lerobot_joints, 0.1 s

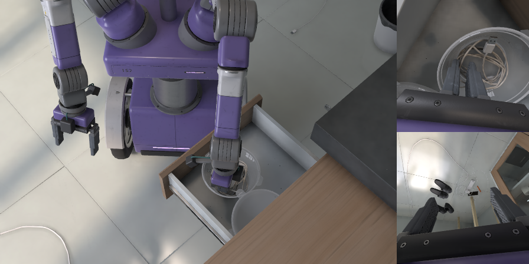R joints -30 24 -35 126 -38 17 47, 446 -212 142, 33 -9 -94, 26 97 0, 94. L joints -11 49 -20 93 -9 40 80, 508 192 51, 0 0 -100, -97 24 0, 16. Torso joints 43. Camera 1111 191 1410, -49 -5 -87, -6 100 -3
{"right_j1.pos": -30.1, "right_j2.pos": 23.9, "right_j3.pos": -34.5, "right_j4.pos": 125.5, "right_j5.pos": -38.3, "right_j6.pos": 17.4, "right_j7.pos": 47.0, "right_grip.pos": 100, "left_j1.pos": -10.7, "left_j2.pos": 48.5, "left_j3.pos": -19.6, "left_j4.pos": 92.9, "left_j5.pos": -8.6, "left_j6.pos": 40.0, "left_j7.pos": 80.0, "left_grip.pos": 17, "t1.pos": 42.8}

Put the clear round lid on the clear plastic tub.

{"right_j1.pos": -30.1, "right_j2.pos": 23.9, "right_j3.pos": -34.5, "right_j4.pos": 125.5, "right_j5.pos": -38.3, "right_j6.pos": 17.5, "right_j7.pos": 47.0, "right_grip.pos": 100, "left_j1.pos": -11.7, "left_j2.pos": 46.3, "left_j3.pos": -19.9, "left_j4.pos": 93.5, "left_j5.pos": -8.7, "left_j6.pos": 41.7, "left_j7.pos": 80.1, "left_grip.pos": 38, "t1.pos": 42.8}
